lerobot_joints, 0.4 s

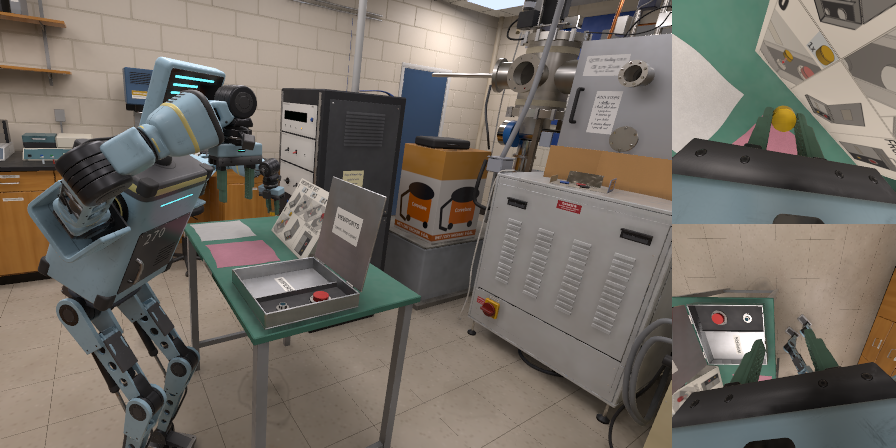R joints 151 39 -87 85 -62 116 -92, 467 -234 405, 1 0 -100, -56 -83 0, 56. L joints 101 112 -72 128 -93 90 -90, 279 547 138, 5 17 -98, 96 -29 0, 31. Torso joints 421. Base. Camera 846 -1036 625, -16 94 -30, 98 19 8
{"right_j1.pos": 150.7, "right_j2.pos": 38.8, "right_j3.pos": -87.4, "right_j4.pos": 85.4, "right_j5.pos": -62.3, "right_j6.pos": 115.6, "right_j7.pos": -92.2, "right_grip.pos": 51, "left_j1.pos": 101.2, "left_j2.pos": 112.2, "left_j3.pos": -72.2, "left_j4.pos": 128.1, "left_j5.pos": -93.3, "left_j6.pos": 90.4, "left_j7.pos": -90.4, "left_grip.pos": 28, "t1.pos": 420.6, "forward.pos": 0.0, "left.pos": 0.0, "turn_left.pos": 0.0}

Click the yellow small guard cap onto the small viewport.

{"right_j1.pos": 150.7, "right_j2.pos": 38.8, "right_j3.pos": -87.4, "right_j4.pos": 85.4, "right_j5.pos": -62.4, "right_j6.pos": 115.6, "right_j7.pos": -92.2, "right_grip.pos": 51, "left_j1.pos": 98.9, "left_j2.pos": 99.4, "left_j3.pos": -67.1, "left_j4.pos": 135.7, "left_j5.pos": -93.3, "left_j6.pos": 93.9, "left_j7.pos": -84.8, "left_grip.pos": 0, "t1.pos": 420.4, "forward.pos": 0.1, "left.pos": -0.2, "turn_left.pos": 0.0}
